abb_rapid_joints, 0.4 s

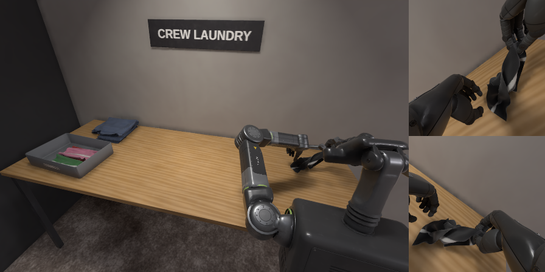R joints 111 34 -91 79 -105 52 -138, 702 -115 126, 14 19 -97, 96 22 18, 0, tips 15 48 120, 19 57 125, 4 55 124, -13 51 122, -28 54 109. L joints 124 19 -115 85 67 -54 80, 673 38 87, 16 -8 -98, -99 1 -16, 21, tips 12 -28 123, 25 -65 126, 4 -64 126, -12 -65 122, -28 -67 109. Torso joints 154. Base. Camera -339 292 733, 83 25 -50, 30 -95 2
T_ROB_R: MoveAbsJ [111.2,33.9,-91.0,79.0,-105.2,51.7,-138.4], vmax, fine, tool0;
T_ROB_R: g_MoveTo 0.0;
T_ROB_R: Set_thumb [14.7,48.2,120.5];
T_ROB_R: Set_index [19.0,57.3,124.9];
T_ROB_R: Set_middle [3.9,55.1,124.0];
T_ROB_R: Set_ring [-12.5,51.4,121.9];
T_ROB_R: Set_little [-27.7,53.7,109.2];
T_ROB_L: MoveAbsJ [123.9,18.8,-114.8,84.7,66.9,-53.5,79.8], vmax, fine, tool0;
T_ROB_L: g_MoveTo 21.3;
T_ROB_L: Set_thumb [12.0,-28.5,123.5];
T_ROB_L: Set_index [24.9,-65.1,126.3];
T_ROB_L: Set_middle [3.5,-64.5,126.1];
T_ROB_L: Set_ring [-12.4,-64.5,121.8];
T_ROB_L: Set_little [-27.7,-66.8,109.2];
Set_torso [153.5];
Set_base [0.0,0.0,0.0];

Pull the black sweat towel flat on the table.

T_ROB_R: MoveAbsJ [111.1,33.9,-91.0,79.0,-105.2,51.6,-138.3], vmax, fine, tool0;
T_ROB_R: Set_thumb [18.9,70.1,108.2];
T_ROB_R: Set_index [19.6,38.3,116.8];
T_ROB_R: Set_middle [4.5,48.8,121.0];
T_ROB_R: Set_ring [-12.6,51.3,121.9];
T_ROB_R: Set_little [-27.6,53.6,109.3];
T_ROB_L: MoveAbsJ [122.6,15.1,-116.2,83.8,66.7,-57.1,88.1], vmax, fine, tool0;
T_ROB_L: g_MoveTo 33.4;
T_ROB_L: Set_thumb [14.2,-22.4,124.0];
T_ROB_L: Set_index [22.4,-71.0,125.2];
T_ROB_L: Set_middle [3.8,-70.8,125.0];
T_ROB_L: Set_ring [-12.5,-71.1,121.8];
T_ROB_L: Set_little [-27.8,-73.1,109.2];
